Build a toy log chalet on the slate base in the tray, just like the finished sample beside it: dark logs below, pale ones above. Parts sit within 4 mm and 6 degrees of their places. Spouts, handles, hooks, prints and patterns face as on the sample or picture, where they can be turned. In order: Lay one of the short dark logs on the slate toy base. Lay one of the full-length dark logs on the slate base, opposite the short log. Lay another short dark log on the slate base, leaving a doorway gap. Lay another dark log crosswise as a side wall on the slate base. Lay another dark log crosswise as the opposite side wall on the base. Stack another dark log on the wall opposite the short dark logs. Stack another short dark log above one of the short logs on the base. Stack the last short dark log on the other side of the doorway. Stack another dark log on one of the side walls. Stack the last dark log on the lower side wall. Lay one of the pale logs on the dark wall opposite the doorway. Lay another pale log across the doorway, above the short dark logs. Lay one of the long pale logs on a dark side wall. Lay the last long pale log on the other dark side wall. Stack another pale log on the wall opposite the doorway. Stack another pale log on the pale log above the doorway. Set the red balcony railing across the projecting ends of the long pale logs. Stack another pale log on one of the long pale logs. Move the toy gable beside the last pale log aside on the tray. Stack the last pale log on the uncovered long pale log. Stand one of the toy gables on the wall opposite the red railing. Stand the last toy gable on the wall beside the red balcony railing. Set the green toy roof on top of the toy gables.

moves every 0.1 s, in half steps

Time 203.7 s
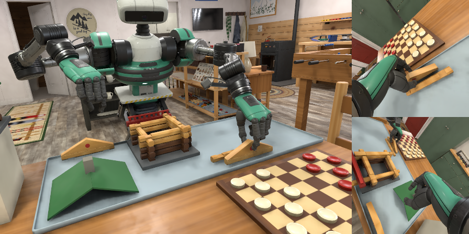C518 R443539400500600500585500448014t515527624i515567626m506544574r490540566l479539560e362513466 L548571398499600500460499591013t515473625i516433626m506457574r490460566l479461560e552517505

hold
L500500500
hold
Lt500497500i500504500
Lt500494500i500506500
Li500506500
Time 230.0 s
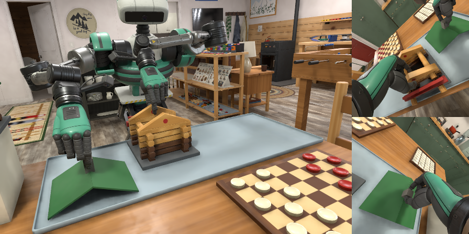C518 R443564371500600499539499408007t515530624i515562625m506544571r490540563l479540556e377522457 L477551431499600502459498591017t515475624i515430626m507456570r490459563l478460556e540496499

Rm500500497r500500497l500500498 L502496500m500500502r500500502l500500502
Rm500500497r500500497l501501498 L502488500m499500502r500500502
L500476502m499500502
Ri502486495m500500497r500501497l500501498 L503460503m500500502r500500501l500500502
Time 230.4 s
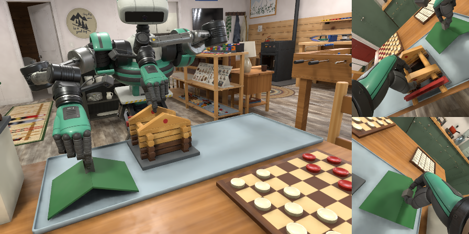C518 R443563371500600499539499408008t515530624i515562626m506544568r491540559l479540554e377522457 L477548431499600502459498591017t515476624i515430626m506456572r490459565l478461558e540495499

L511444505500502500500
Rm500500497l500500498 L532444514500510500500m500500501l501500501
Rm500500497r499501499l500501499 L561458527500522502500m500500501e572484544
R502492500 L586480537500530502500e597494565
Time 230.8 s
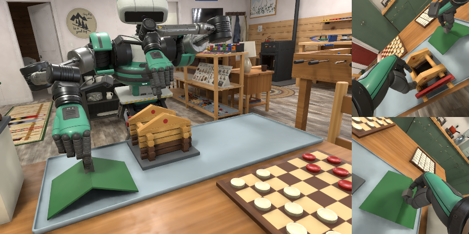C518 R443564371500600499539499408008t515530624i515562625m506544565r491541557l479541552e377522457 L482539433499600502464498593017t515476624i515430626m506456573r490459566l479461559e549492505

R502480500m500501499r499501499l500501499 L602498546500534500500
R501456502 L607518549500536500500
R501426502 L606528546500538500500
R510402511 L602534546500536500500
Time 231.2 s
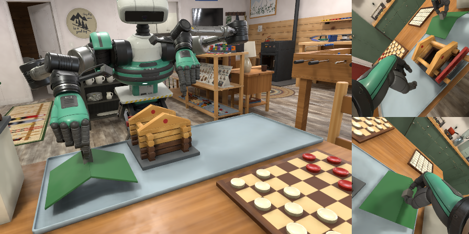C518 R443555371500600499539499408008t515530624i515562625m506545563r490542556l478542551e377519456 L507540443499600501493499600017t515476624i515430626m506456574r490459566l479461559e571497524

R522390526 L598540545500534500500e563534604
R536394546e511462490 L586542537500530500500e545528593
R552408564e513464491 L569540529500524500500
R563428577 L547534520500516500500
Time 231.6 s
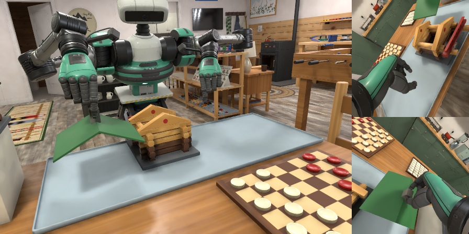C518 R451532380501600499539499408008t515530624i515562625m506545563r490542556l478542551e379512455 L525549451499600500515500599017t515476624i515430626m506456574r490459566l479461559e581504544

R572450585 L526528512500508500500
R579466591 L511518505500504500500
R580482596
R578498595e534492488
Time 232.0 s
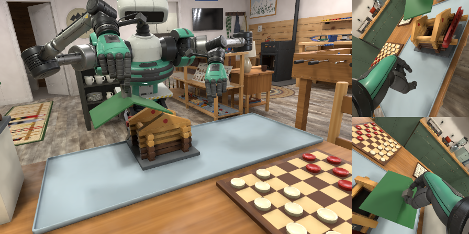C518 R467525399501600499539499408008t515530624i515562625m506545563r490542556l478542551e384510452 L529553453499600500520501598017t515476624i515430626m506456574r490459566l479461559e582506547

R575512590
R563524577
R548536557
R530536536
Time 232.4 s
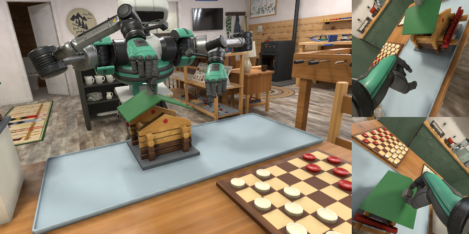C518 R481530416500600499539499408008t515530624i515562625m506545563r490542556l478542551e391511450 L529553453499600500519501598017t515476624i515430626m506456574r490459566l479461559e582506547

R513530515502500500500
R503518505
R500506500
hold
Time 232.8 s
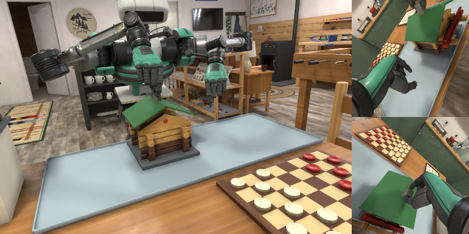C518 R483534418500600500539500408008t515530624i515562625m506545563r490542556l478542551e392513450 L529553453499600500519500598017t515476624i515430626m506456574r490459566l479461559e582506547

hold
hold
hold
hold
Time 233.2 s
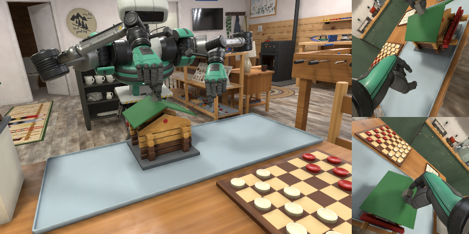C518 R483534418500600500539500408008t515530624i515562625m506545563r490542556l478542551e392513450 L529553453499600500519500598017t515476624i515430626m506456574r490459566l479461559e582506547

R498502501t502515495r500501500
R496506501499500498500
R496508501
R498508501
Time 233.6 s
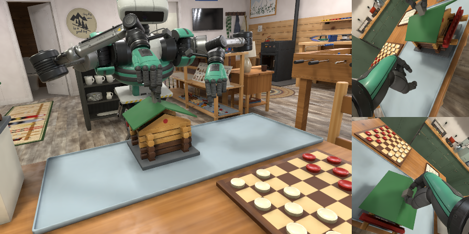C518 R482536418501600499539499408008t516531624i515562625m506545563r490543556l478542551e391514450 L529553453499600500519500598017t515476624i515430626m506456574r490459566l479461559e582506547

R500508500
R500508500
R500510500
R500510502
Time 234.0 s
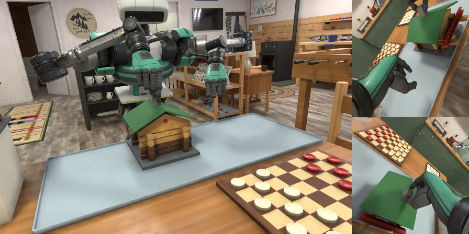C518 R482538418501600499539499408008t516531624i515562625m506545563r490543556l478542551e390515450 L529553453499600500519500598017t515476624i515430626m506456574r490459566l479461559e582506547

R500508502
R500506500
R500506500
hold
